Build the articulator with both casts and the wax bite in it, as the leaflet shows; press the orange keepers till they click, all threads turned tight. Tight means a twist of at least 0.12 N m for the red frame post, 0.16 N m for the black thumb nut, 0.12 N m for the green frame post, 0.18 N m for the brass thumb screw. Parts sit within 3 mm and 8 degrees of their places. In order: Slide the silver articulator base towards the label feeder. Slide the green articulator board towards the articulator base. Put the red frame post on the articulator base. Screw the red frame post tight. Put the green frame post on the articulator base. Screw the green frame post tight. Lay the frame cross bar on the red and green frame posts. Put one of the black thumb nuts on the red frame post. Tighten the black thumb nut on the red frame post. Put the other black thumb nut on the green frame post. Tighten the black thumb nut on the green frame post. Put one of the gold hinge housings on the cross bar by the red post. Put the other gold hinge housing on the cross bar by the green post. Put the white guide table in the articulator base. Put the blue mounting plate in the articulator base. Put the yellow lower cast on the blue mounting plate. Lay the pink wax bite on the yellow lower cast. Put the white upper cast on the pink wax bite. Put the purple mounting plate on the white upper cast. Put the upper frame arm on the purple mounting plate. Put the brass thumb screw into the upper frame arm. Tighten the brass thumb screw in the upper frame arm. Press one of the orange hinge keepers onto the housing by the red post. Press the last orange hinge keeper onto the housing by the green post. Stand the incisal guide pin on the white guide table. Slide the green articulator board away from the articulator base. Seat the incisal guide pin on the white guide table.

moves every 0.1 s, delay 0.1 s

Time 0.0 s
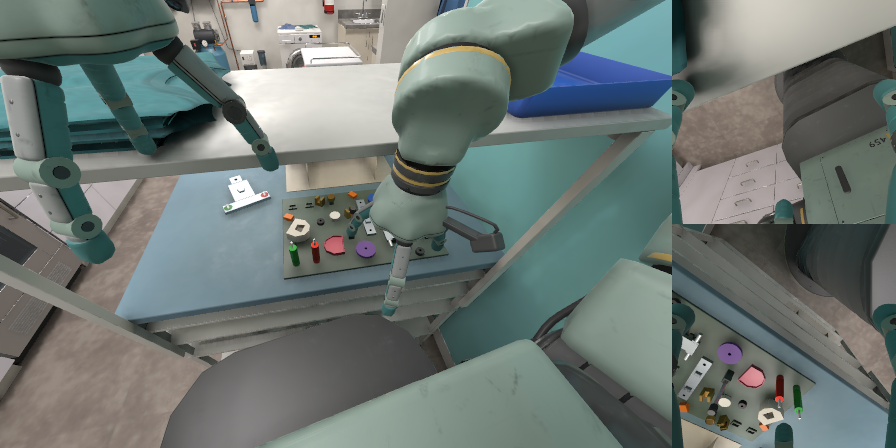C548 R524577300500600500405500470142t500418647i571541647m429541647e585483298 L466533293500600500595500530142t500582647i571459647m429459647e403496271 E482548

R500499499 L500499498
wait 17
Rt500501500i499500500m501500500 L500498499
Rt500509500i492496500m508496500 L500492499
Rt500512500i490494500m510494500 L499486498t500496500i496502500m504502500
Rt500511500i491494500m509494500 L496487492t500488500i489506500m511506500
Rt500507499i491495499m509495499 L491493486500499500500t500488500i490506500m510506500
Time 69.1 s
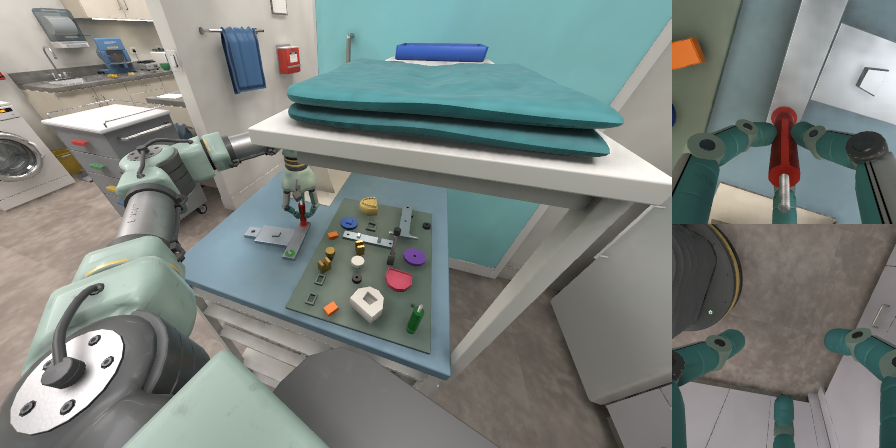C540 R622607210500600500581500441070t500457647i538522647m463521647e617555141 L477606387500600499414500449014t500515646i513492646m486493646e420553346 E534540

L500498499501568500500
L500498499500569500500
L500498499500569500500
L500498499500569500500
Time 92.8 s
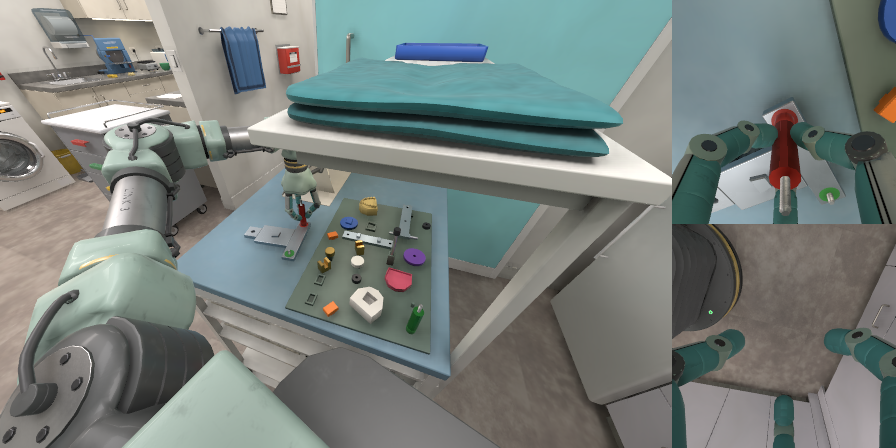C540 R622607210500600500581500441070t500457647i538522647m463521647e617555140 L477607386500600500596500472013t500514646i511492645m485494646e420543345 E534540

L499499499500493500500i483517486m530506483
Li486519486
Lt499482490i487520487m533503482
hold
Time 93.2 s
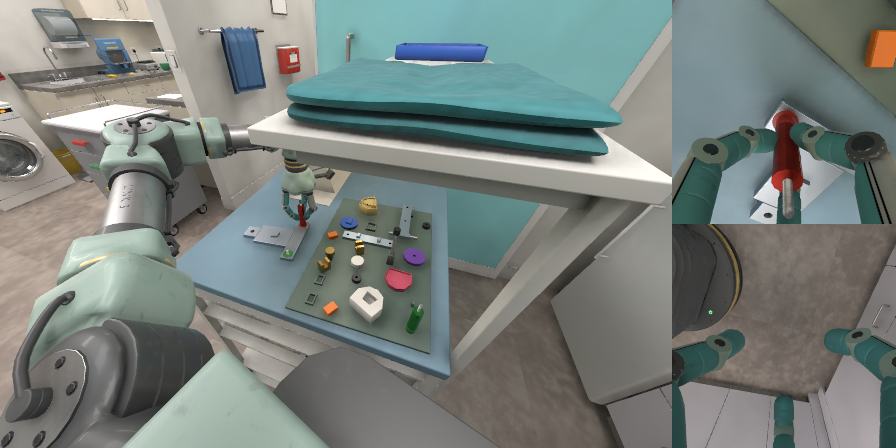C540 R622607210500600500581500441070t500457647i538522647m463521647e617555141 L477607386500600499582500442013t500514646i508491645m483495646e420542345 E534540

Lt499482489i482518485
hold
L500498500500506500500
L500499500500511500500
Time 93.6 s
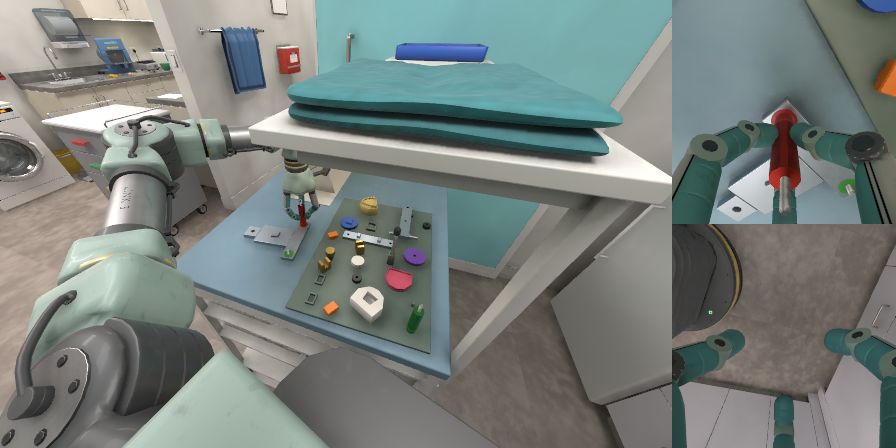C540 R622607210500600500581500441070t500457647i538522647m463521647e617555141 L477607386500600499591500459013t500514645i511492646m486493646e420542345 E534540

L500499500500516500500
L500499500501517500500
L499499499500497500500t499482490i483519485m530506482
hold
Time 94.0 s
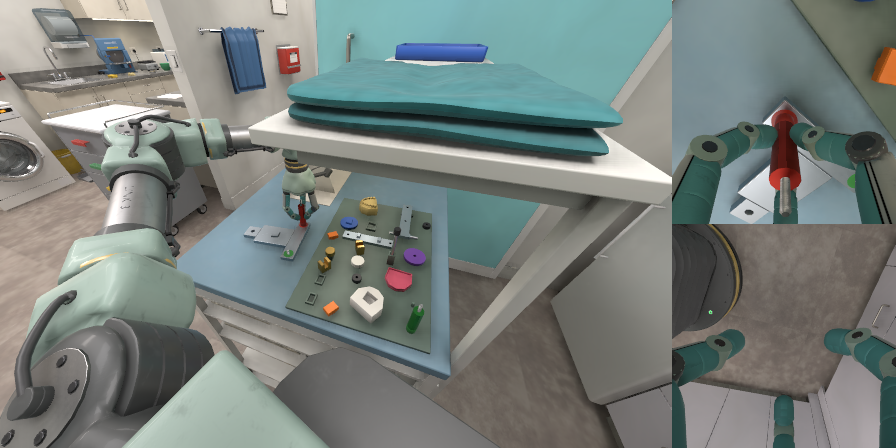C540 R622607211500600500581500441070t500457647i538522647m463521647e617555141 L477607387500600499585500447013t500514645i510491646m485494646e421542345 E534540

Lt499482490i484521485m531505482
Lt499482490
Lt499482490
Lt499487493i487514490m522505488
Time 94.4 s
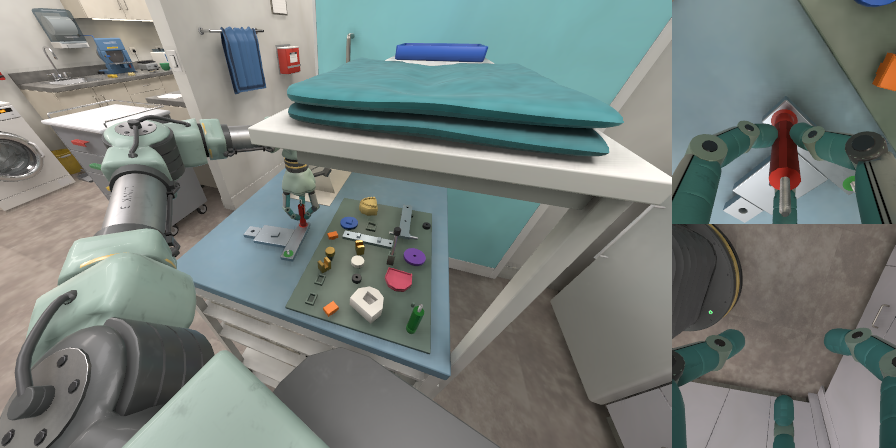C540 R622607210500600500581500441070t500457647i538522647m463521647e617555141 L477607386500600499589500454014t500515645i511492646m485493646e421542345 E534540

Lt500496498i496505497m507501497
Lt500501500i501500500m499500500
Lt500502500i502499500m498499500
Lt500502500i502499500
hold
L500497499m500499500
L500488499
L500477499t500504500i505498500m496497500
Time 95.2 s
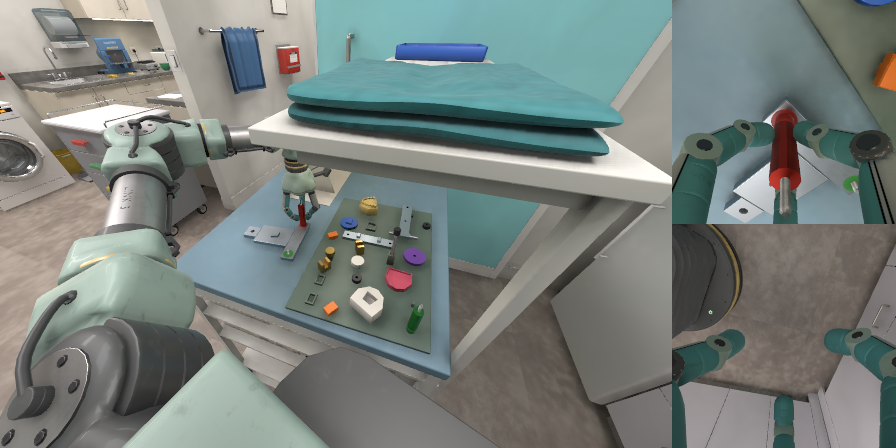C540 R622607210500600500581500441070t500457647i538522647m463521647e617555141 L477607386500600499589500454019t500517646i514490646m483492647e421542345 E534540

L499468499t500514501i513494501m489493500
L499464499t500516501i515493501m488492500
L499463499
L497465499502499501500i506497500
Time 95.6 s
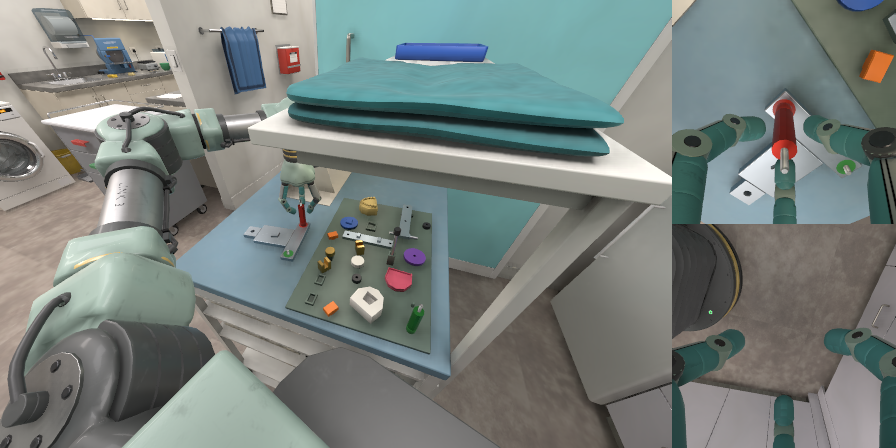C540 R622607210500600500581500441070t500457647i538522647m463521647e617555141 L477599386500600499589500454041t500529647i524486647m475486647e421538344 E534540

L487473498510496505500t500502500m498498500
L475481496520492510500i502499500
L463488491528487513500
L460492484532484514500
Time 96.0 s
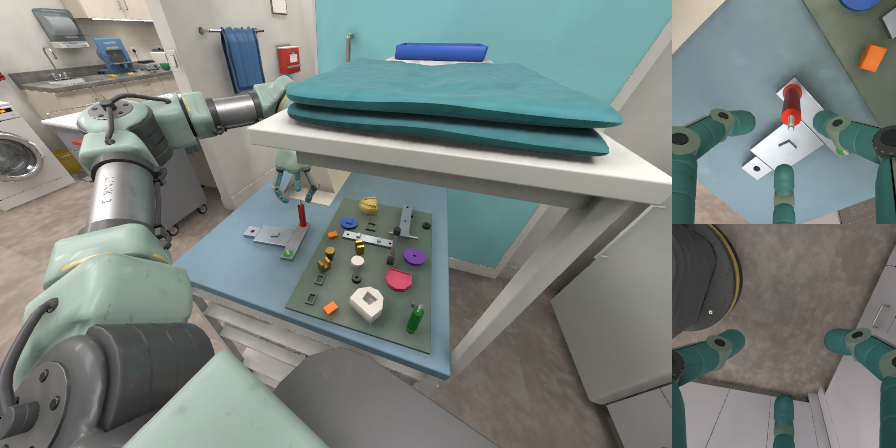C540 R622607210500600500581500441070t500457647i538522647m463521647e617555141 L474589386495600508590508457053t500535647i530483647m470483647e418534342 E534540

L472498472532481511500
L492505461530479507500
L520512453528474500500
L541515450527470495500
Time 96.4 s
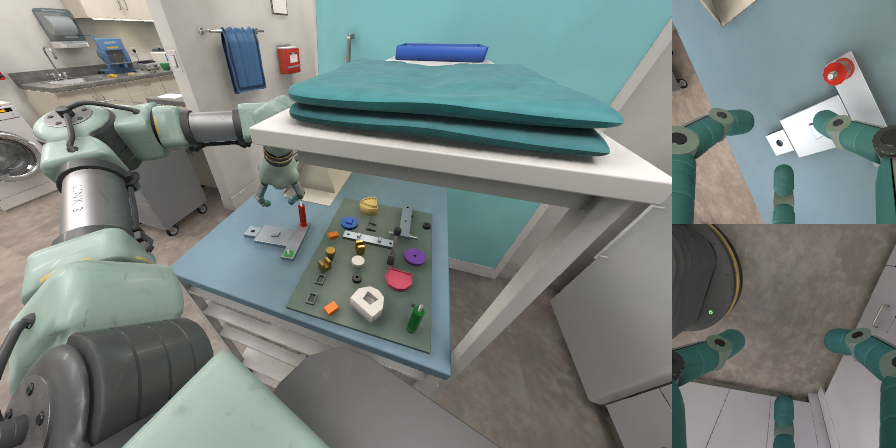C540 R623607211500600500581500441070t500457647i538522647m463521647e617555141 L463588380477589540594532484054t500535647i530482647m470482647e410535337 E534540

L556516450523467488500
L563515451518465483500e591486532
L564514454511464478500e587489523
L563512456506463475500e577496517
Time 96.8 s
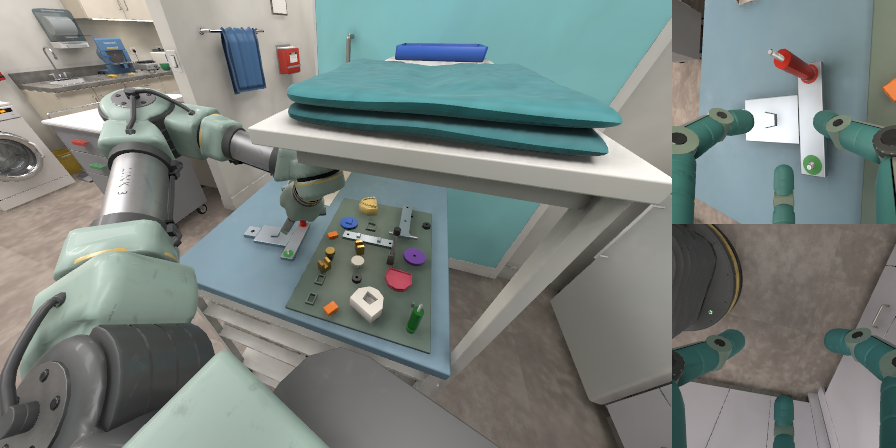C540 R622607211500600500581500441070t500457647i538522647m463521647e617555141 L479593364468578554594521526054t500535647i530482647m470482647e431530346 E534540

L561510458501463474500
L559508460497463473500
L558508461493463474500
L558508461490463475500
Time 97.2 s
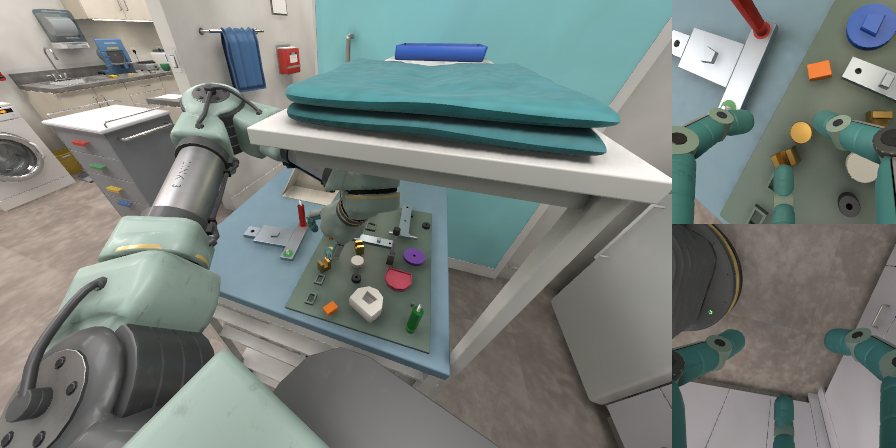C540 R622607210500600500581500441070t500457647i538522647m463521647e616555141 L500597349470584544577494563054t500535647i530482647m470482647e455532351 E534540

L559508459488463476500
L559508456486463478500
L558509452486465480500
L554511448486469482500
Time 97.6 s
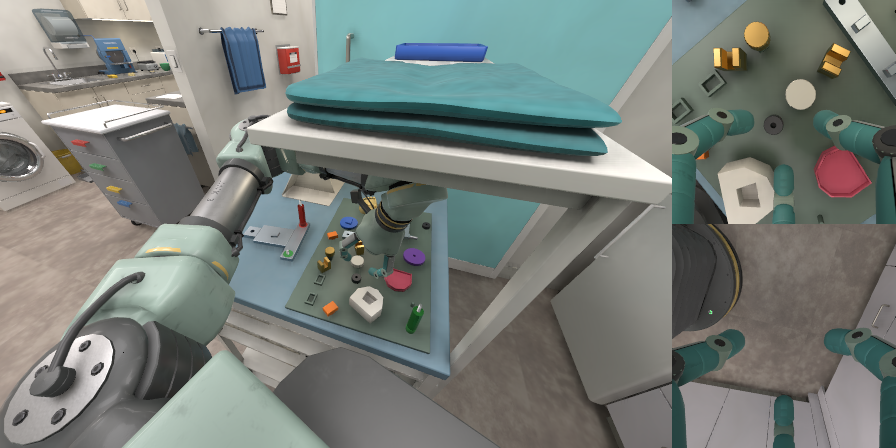C540 R622607210500600500581500441070t500457647i538522647m463521647e616555141 L520600335481596522541487590054t500535647i530482647m470482647e469545354 E534540

L546513442487476485500
L535514440489484488500e537541491
L520512446493492491500
L508508458496497494500
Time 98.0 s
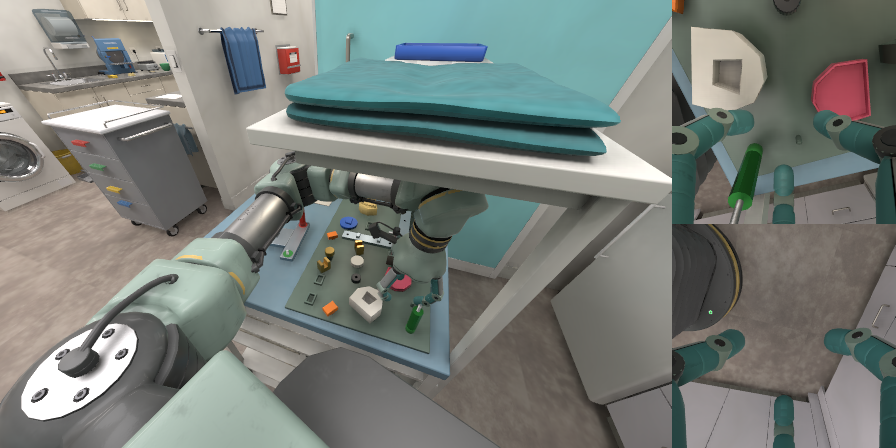C540 R622607210500600500581500441070t500457647i538522647m463521647e616555141 L537605316494600503510497600054t500535647i530482647m470482647e483561352 E534540

L501504475
hold
L498500496500500499500
hold
